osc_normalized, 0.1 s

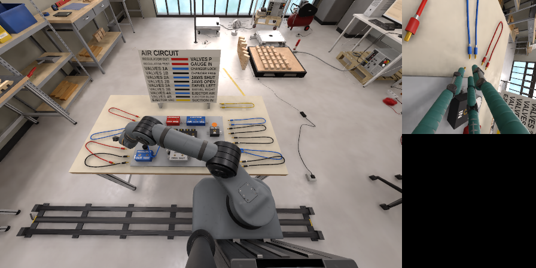R 534 630 39, 63 37 -68, 22 76 61, 24. Base. Head 0 57. Camera 10 169 812, 54 0 -84, 0 -100 0

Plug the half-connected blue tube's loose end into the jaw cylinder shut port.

[0.001, -0.008, -0.015, 0.000, 0.000, 0.000, 0.62, 0.000, 0.000, 0.000, 0.000, 0.000]
